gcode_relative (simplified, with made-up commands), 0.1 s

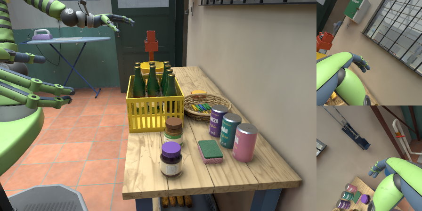R 490 -337 372, 67 63 -39, 57 -77 -28, 118, tips 15 -27 141, 23 110 144, 6 110 144. L 580 323 397, 85 -38 -35, -46 -88 -15, 118, tips 15 27 141, 23 -110 144, 6 -110 144. Camera 668 -722 485, 5 90 -44, 100 -7 -2

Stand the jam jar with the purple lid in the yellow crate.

T1 G91 G1 X15.1 Y6.3 Z-5.8 A-3.6 B-1.4 C1.1 S103.2
T1 M100 (thumb) 0.0 5.6 0.2
T1 M100 (index) 0.0 -6.0 0.0
T1 M100 (middle) 0.0 -6.0 0.0
T2 G91 G1 X0.2 Y-0.1 Z0.6
